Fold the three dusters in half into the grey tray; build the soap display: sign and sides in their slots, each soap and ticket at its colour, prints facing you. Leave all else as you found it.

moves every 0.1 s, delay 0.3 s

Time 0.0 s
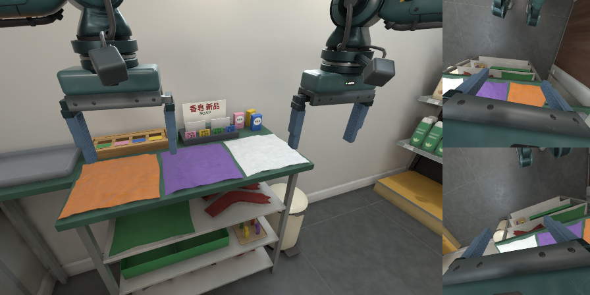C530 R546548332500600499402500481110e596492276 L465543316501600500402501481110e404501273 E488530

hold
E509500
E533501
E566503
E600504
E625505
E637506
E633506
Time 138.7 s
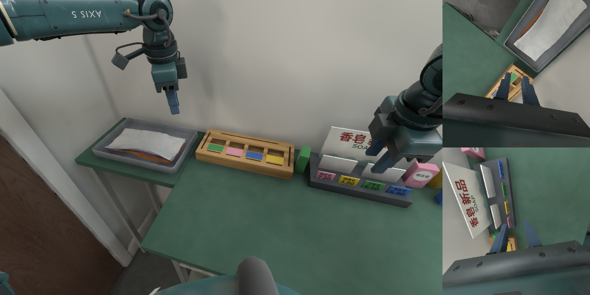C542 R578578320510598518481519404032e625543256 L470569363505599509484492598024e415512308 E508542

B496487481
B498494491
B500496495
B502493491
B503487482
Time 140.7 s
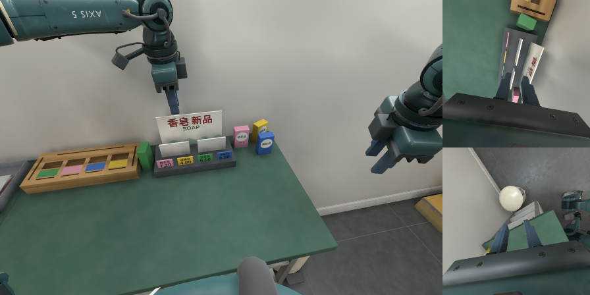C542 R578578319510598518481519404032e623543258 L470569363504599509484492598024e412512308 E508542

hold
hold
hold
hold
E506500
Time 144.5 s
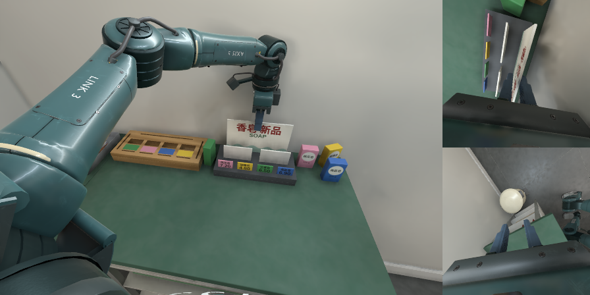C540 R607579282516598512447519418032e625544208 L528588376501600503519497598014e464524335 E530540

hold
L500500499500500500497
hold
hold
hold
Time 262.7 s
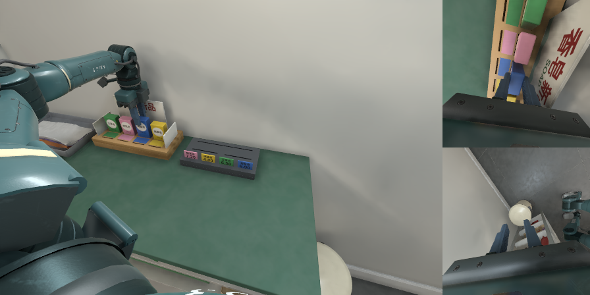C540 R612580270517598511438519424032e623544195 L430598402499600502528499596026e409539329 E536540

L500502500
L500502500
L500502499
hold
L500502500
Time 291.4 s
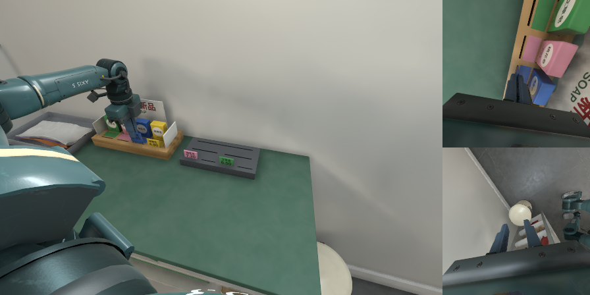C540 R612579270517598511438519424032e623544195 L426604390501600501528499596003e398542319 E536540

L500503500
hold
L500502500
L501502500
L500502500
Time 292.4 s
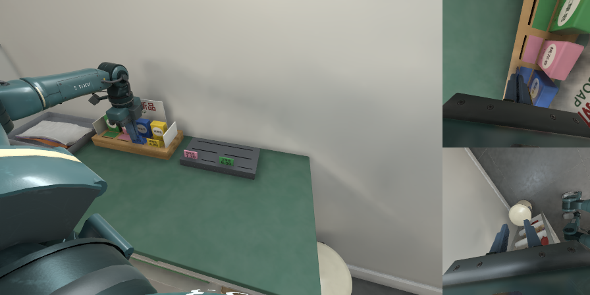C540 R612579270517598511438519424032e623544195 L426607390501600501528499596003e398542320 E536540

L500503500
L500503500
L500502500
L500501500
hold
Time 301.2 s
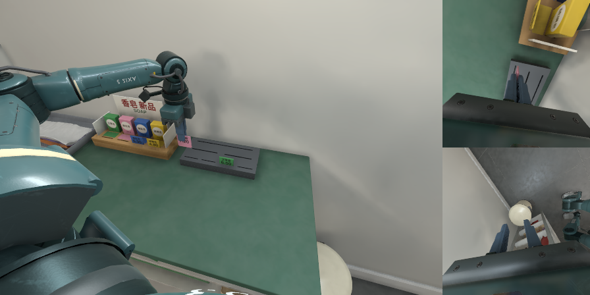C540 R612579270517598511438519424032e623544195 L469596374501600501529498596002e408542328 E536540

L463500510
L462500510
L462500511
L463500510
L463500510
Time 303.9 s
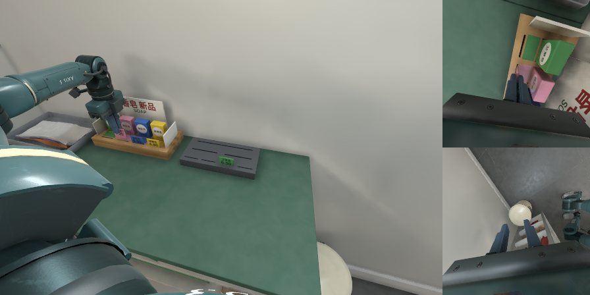C540 R612579270517598511438519424032e623544195 L411603394501600502529498596002e398542319 E536540

L500502500
hold
hold
hold
hold
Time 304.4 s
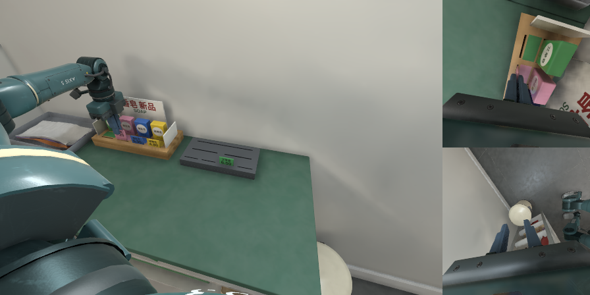C540 R612579270517598511438519424032e623544195 L411604394501600501528499596002e398542320 E536540

L500500500499500501500
hold
L500501500
L499501500
L499502500
L500502500
L500502500
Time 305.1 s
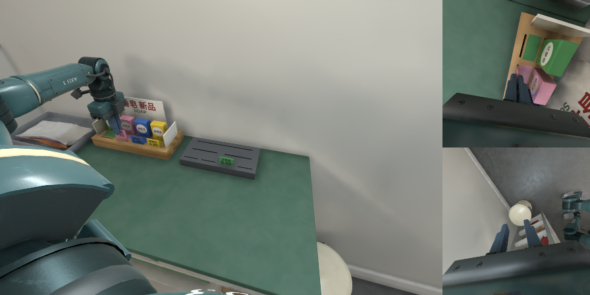C540 R612579270517598511438519424032e623544195 L411604394500600500528500596002e399543320 E536540

L500502500
L500502500
L500502500
L500502500
L500503500
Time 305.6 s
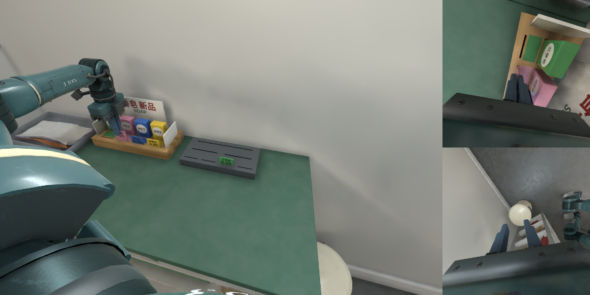C540 R612579270517598511438519424032e623544195 L411605394500600500528500596002e399543320 E536540

hold
L500502500
L500502500
L500502500
L500502500
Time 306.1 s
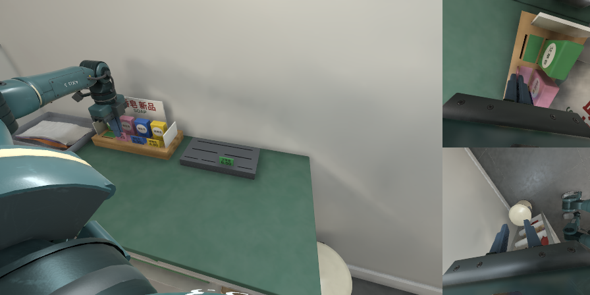C540 R612579270517598511438519424032e623544195 L411607394500600500528500596002e399543321 E536540

L500502500
L500502500
L500502500
L500502500
L500502500
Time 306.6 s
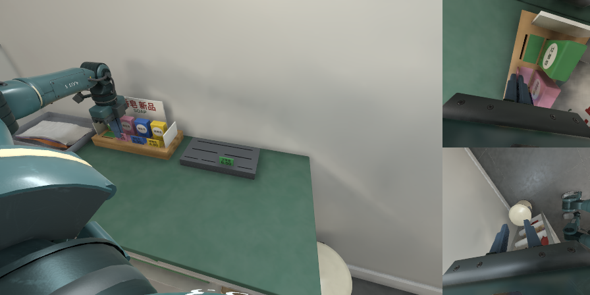C540 R612579270517598511438519424032e623544195 L411608394500600500528500596002e399543321 E536540

L500502500
hold
L500500500
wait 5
L500500500500500500507
hold
hold
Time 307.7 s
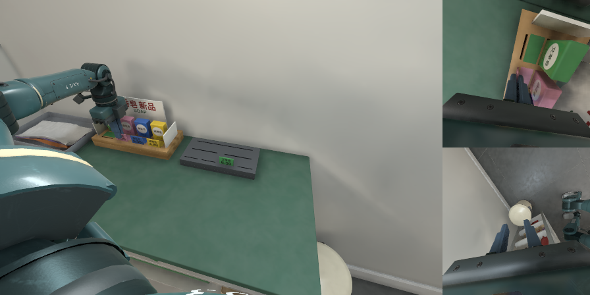C540 R612579270517598511438519424032e623544195 L411608394500600500528500596002e399543321 E536540

hold
L500500500500500500507
hold
hold
L500495500
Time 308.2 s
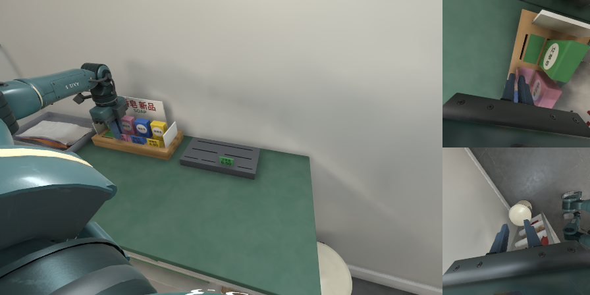C540 R612579270517598511438519424032e623544195 L411608394500600500528500596013e399543321 E536540

L500490500
L500487500
L500488500500500500503
L500492500
hold
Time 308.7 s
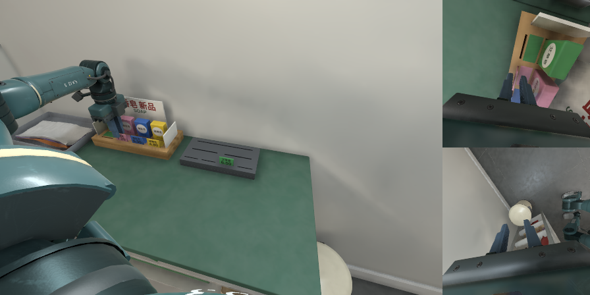C540 R612579270517598511438519424032e623544195 L411606394500600500528500596016e399543320 E536540

hold
hold
hold
hold
hold
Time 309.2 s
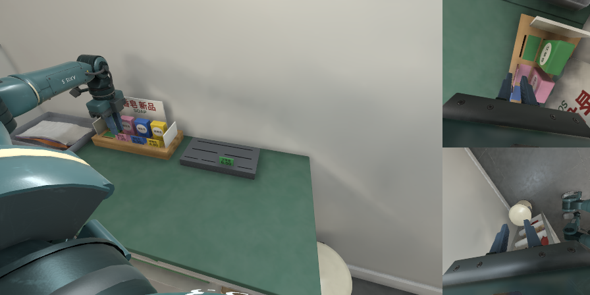C540 R612579270517598511438519424032e623544195 L411603394500600500528500596019e399542320 E536540

L506488495
L513477489
L523481486
L531493487
L536500488
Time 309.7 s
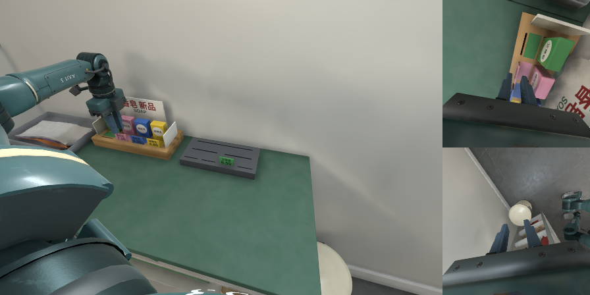C540 R612579270517598511438519424032e623544195 L413600393500600500528500596019e398542320 E536540

L537501488
L537500487500500500500
L536500488
L536500488
L536500488
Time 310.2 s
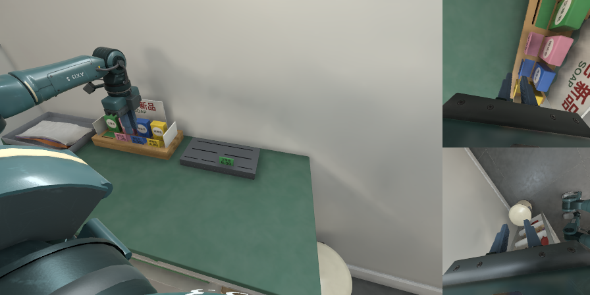C540 R612579270517598511438519424032e623544195 L430596385500600500528500596019e396541318 E536540

L537500487
L537500488
L537501489
L538502490
L538503491
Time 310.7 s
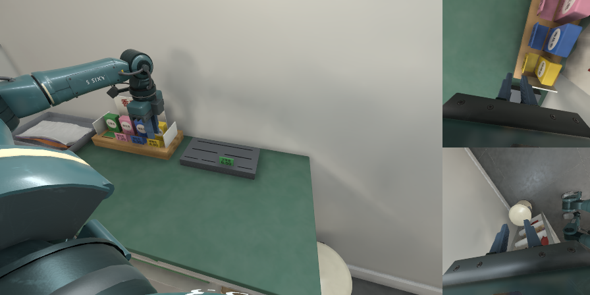C540 R612579270517598511438519424032e623544195 L449596378499600500528500596019e399542321 E536540

L537503491e516501514
L537503491e517498514
L538502491e521500515
L538503491
L537503491
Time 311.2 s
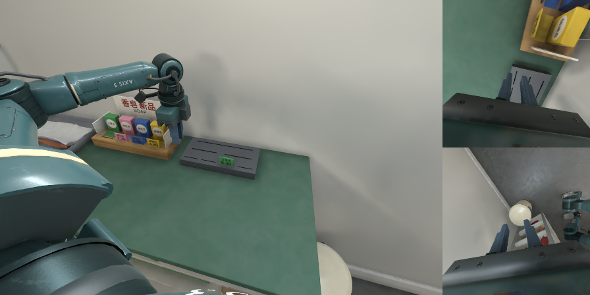C540 R612579270517598511438519424032e623544195 L469597372500600500528500596019e407544328 E536540

L537503491501500500500
L538503491
L538503491
L535503492
L524507494
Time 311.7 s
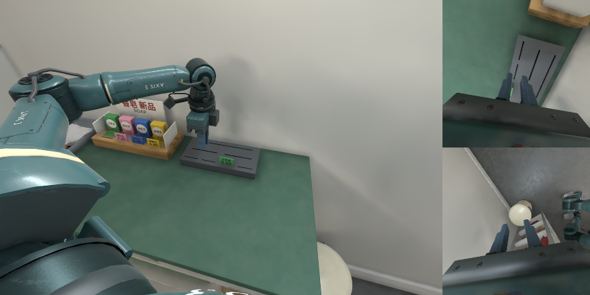C540 R612579270518598511438519424032e623544195 L489599367499600500528500596019e419545335 E536540

L513512497
L507514498
L506513498
L504508499
L501503500
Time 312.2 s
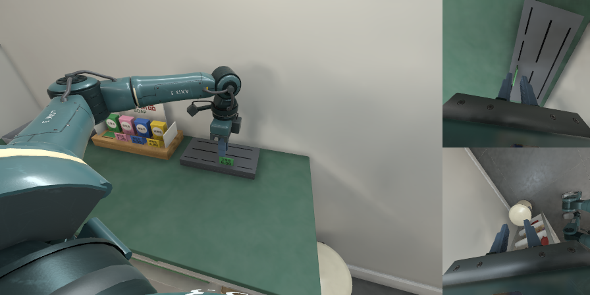C540 R612579270517598511438519424032e623544195 L502603364499600500528500596019e431547339 E536540

hold
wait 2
L500502500
L500505500
L499506500500501499500
L499506500
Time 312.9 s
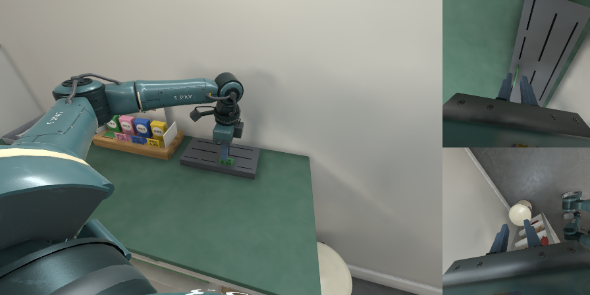C540 R612579270517598511438519424032e623544195 L503606363500600500528500596019e432548340 E536540

L499506500
L500506500
L500506500
L499506500
hold
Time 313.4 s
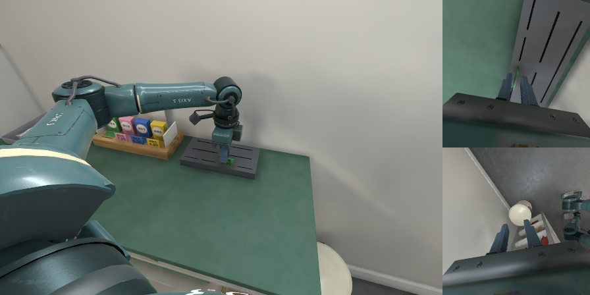C540 R612579270517598511438519424032e623544195 L503609363500600500529500596019e431549339 E536540

hold
hold
L500500500500500500496
hold
L500500500500500500496
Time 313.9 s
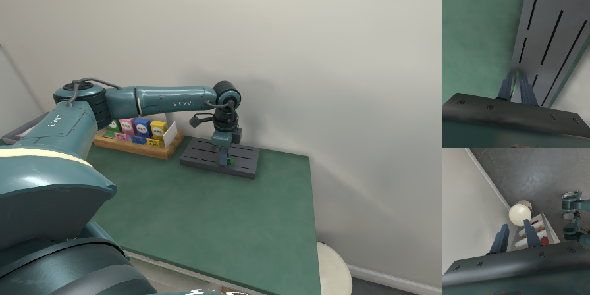C540 R612579270517598511438519424032e623544195 L503611363500600500529500596019e431550339 E536540

L500500500500500500496
L500500500500500500497
L500500500500500500497
hold
L501500500500500500497
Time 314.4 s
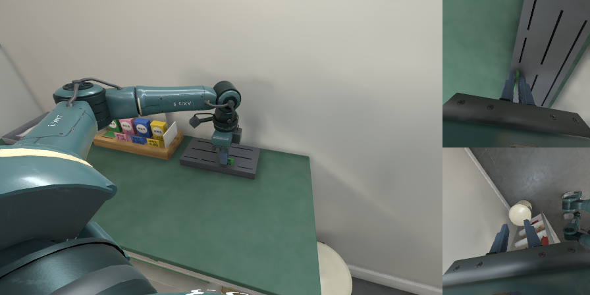C540 R612579270517598511438519424032e623544195 L503611363500600500529500596009e431550339 E536540

hold
L500500500
hold
hold
L500500500500500500506
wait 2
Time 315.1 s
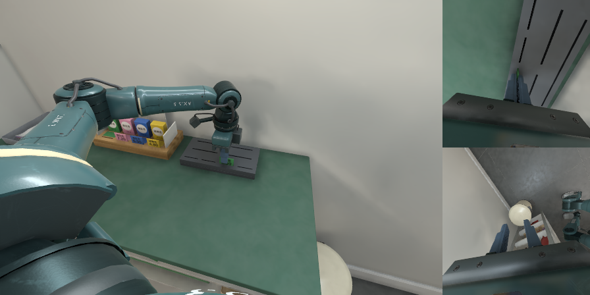C540 R612579270517598511438519424032e623544195 L503611363500600500529500596003e431550339 E536540

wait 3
L500496500
L500492500
L500490500
L500491500
L500491500
L500490500
L497486502
L494481503
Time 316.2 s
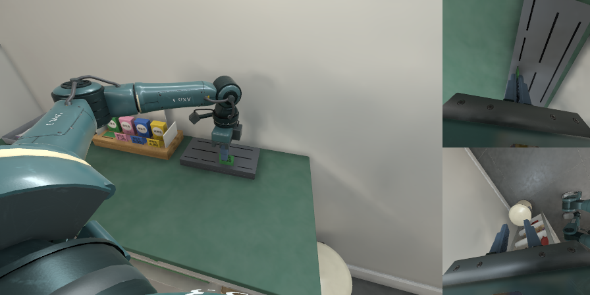C540 R612579270517598511438519424032e623544195 L503607363500600500529500596003e431549339 E536540

L493479504
L490481504
L479488507
L468496509e475493490
L461500511
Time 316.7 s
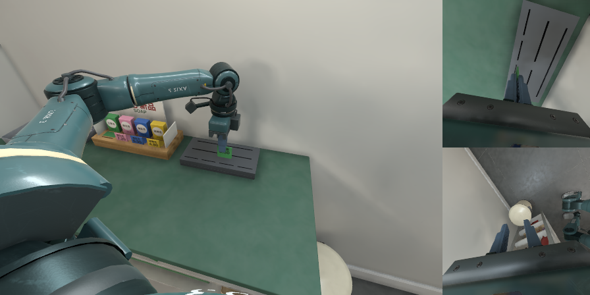C540 R612579270517598511438519424032e623544195 L500598364501600500529500596003e429546339 E536540

L461500511
L461500510
L461500510
L461500511
L461500511
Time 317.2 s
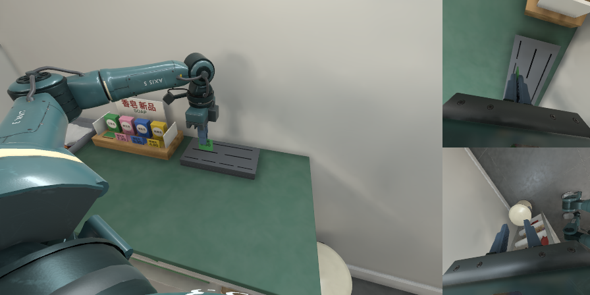C540 R612579270517598511438519424032e623544195 L485596369501600500529500596003e418544334 E536540

L461500510
L461500510
L461500511
L461500511
L462500510
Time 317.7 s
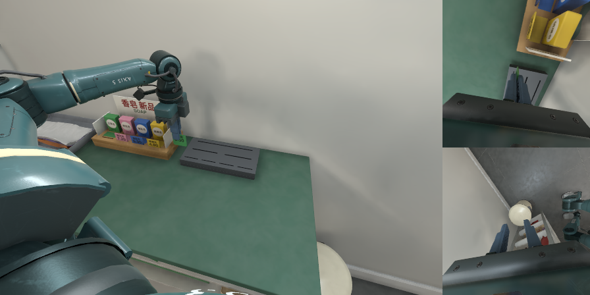C540 R612579270517598511438519424032e623544195 L464596375501600500529499596003e406543327 E536540

L462500510
L461500510
L461500511
L461500511
L461500510
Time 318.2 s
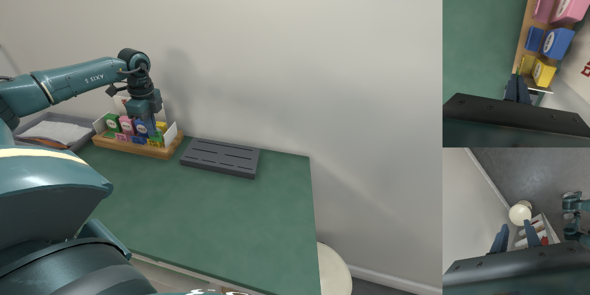C540 R612579270517598511438519424032e623544195 L444596382501600501529499596003e399542320 E536540

L461500510500499500500
L461500510
L461500510
L461500511
L462500511
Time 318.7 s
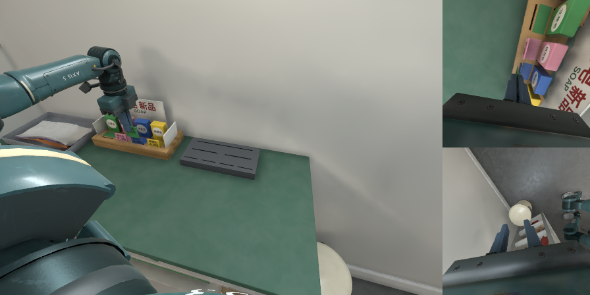C540 R612579270517598511438519424032e623544195 L423596388501600501528499596003e396541317 E536540

L464500510
L474503509
L484506508500500501500
L490507508
L492507508
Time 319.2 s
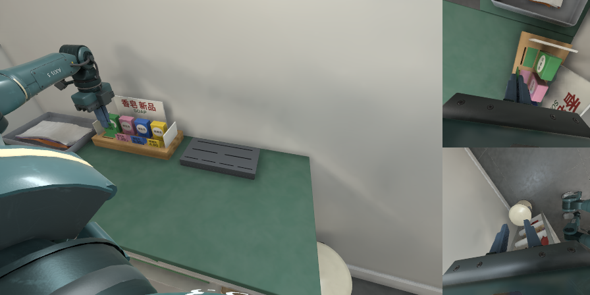C540 R612579270517598511438519424032e623544195 L402596394501600501528499596003e397542319 E536540

L494508506
L497509503
L499509502
L499509502
hold
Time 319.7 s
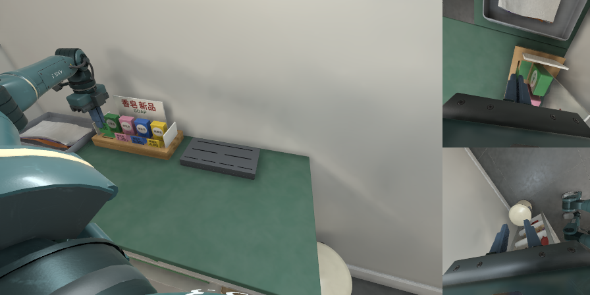C540 R612579270517598511438519424032e623544195 L396600398501600501528499596003e402543323 E536540

hold
hold
L500500500
L499502500
hold
L499501500
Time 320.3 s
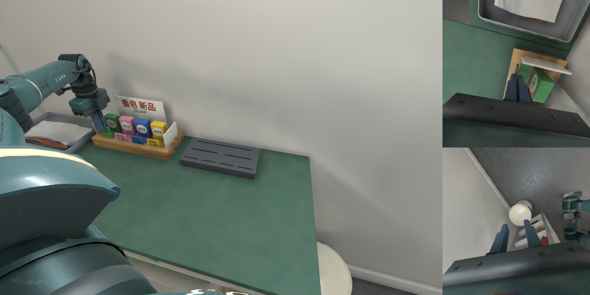C540 R612579270517598511438519424032e623544195 L396603399500600501528499596003e403544324 E536540

L499501500
L499502501
hold
hold
hold
